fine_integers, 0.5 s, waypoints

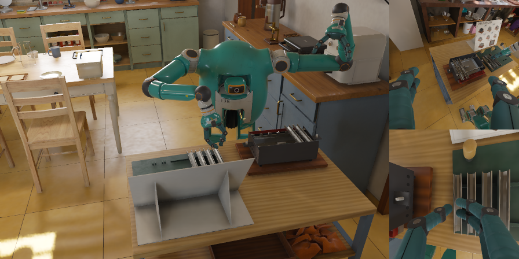R 528 -82 109, 20 28 -94, 31 -93 -21, 6, tips 0 -12 145, 12 11 146, -12 11 146. L 269 421 430, 72 -26 -65, -24 -96 12, 126, tips 0 75 145, 12 -74 147, -12 -74 147. Base. Camera 1813 -82 940, -86 -7 -51, -6 100 -3
52833,-8200,10897,-28368,-4141,-3483,564,0,-1192,14489,1151,1107,14617,-1151,1058,14641,26946,42075,43001,26588,-2479,11991,12610,0,7514,14544,1151,-7407,14654,-1152,-7407,14654,0,0,0

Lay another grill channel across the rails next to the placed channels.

55691,-20583,6279,-28300,-4444,-3315,554,0,-1199,14485,1152,1119,14613,-1152,1019,14639,26944,42037,43020,26600,-2478,11986,12610,0,7516,14544,1151,-7410,14652,-1151,-7410,14652,5,-2,-2
